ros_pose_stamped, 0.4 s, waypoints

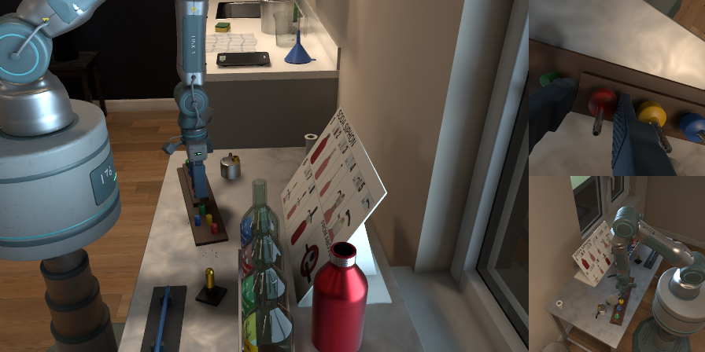R 357 121 48, -1 0 -100, -29 96 0, 45. Base. Camera 581 -978 707, -4 87 -50, 100 3 -1
pose: {position: {x: 0.3574, y: 0.1210, z: 0.0481}, orientation: {x: 0.149, y: -0.989, z: 0.000, w: 0.005}}
gripper: {position: 0.0448}
base: {forward: 0.0000, left: 0.0000, turn_left: 0.000}

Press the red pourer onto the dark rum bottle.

pose: {position: {x: 0.3574, y: 0.1197, z: 0.0418}, orientation: {x: 0.149, y: -0.989, z: 0.000, w: 0.003}}
base: {forward: 0.0001, left: 0.0000, turn_left: 0.000}
